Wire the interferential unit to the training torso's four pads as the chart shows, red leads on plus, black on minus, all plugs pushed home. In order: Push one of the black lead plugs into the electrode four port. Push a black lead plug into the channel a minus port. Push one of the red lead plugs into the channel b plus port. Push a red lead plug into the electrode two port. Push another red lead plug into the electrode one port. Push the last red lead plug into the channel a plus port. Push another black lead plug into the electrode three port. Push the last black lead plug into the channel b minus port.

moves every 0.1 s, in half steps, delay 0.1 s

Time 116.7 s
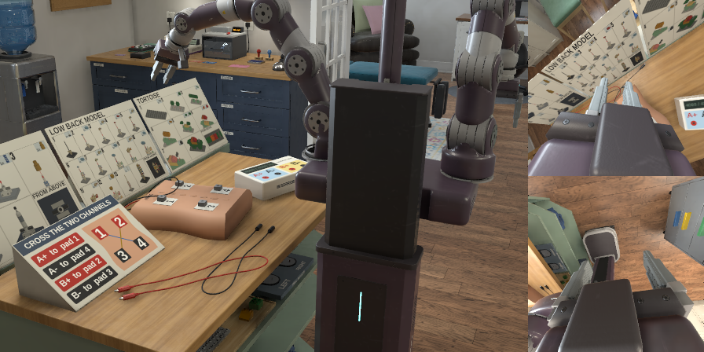C520 R666623683500600500591500459094e634533632 L419605734456583535589534531030e504544681

L520584437455538500500
L521584439456538497500
L520586441460540495500
L521586443462542494500
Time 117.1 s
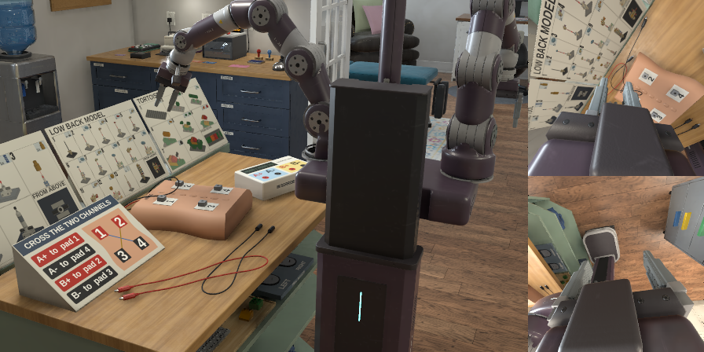C520 R666623683500600500591500459094e634533632 L423624721464592519592537493030e502546680

L519584444463542492500
L519586444464544491500
L518586445468544489500
L518586445469544486500
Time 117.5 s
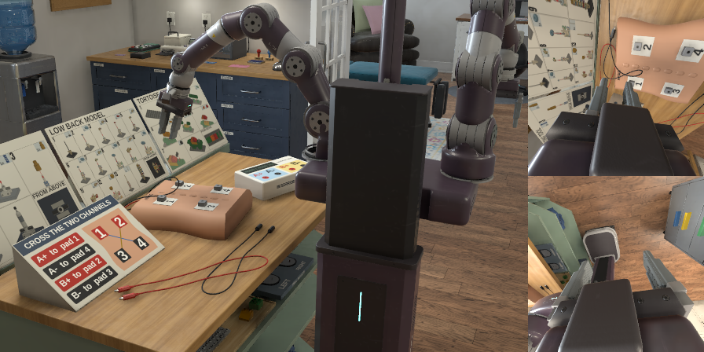C520 R666623683500600500591500459094e634533632 L427643709474596504586525455030e497550681

L520590446471544485500
L518584451477540485500
L517574456482534486500
L512556470488522493500
